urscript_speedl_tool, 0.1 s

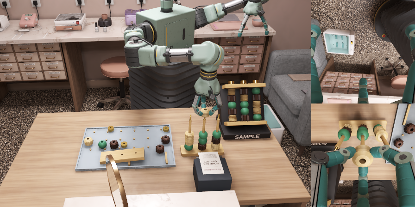R 179 649 942, 0 100 0, -88 0 47, 27, tips 0 -22 145, 18 11 145, -18 11 145. L 476 520 1476, 0 100 0, -78 0 -62, 142, tips 0 82 147, 71 -41 147, -71 -41 147. Base. Camera 859, -1 54 84, 100 2 0

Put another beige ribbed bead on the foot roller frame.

speedl(in_tool([0.001, 0.003, 0.105, 0.00, 0.00, 0.00]), a=5) # right
rq_move(233) # right
set_thumb([0.000, 0.000, 0.000]) # right
set_index([0.000, 0.000, 0.000]) # right
set_middle([0.000, 0.000, 0.000]) # right
speedl(in_tool([0.000, 0.000, 0.000, 0.00, 0.00, 0.00]), a=5) # left
rq_move(0) # left
set_thumb([0.000, 0.000, 0.000]) # left
set_index([0.000, 0.000, 0.000]) # left
set_middle([0.000, 0.000, 0.000]) # left
set_base([0.000, 0.000, 0.00])
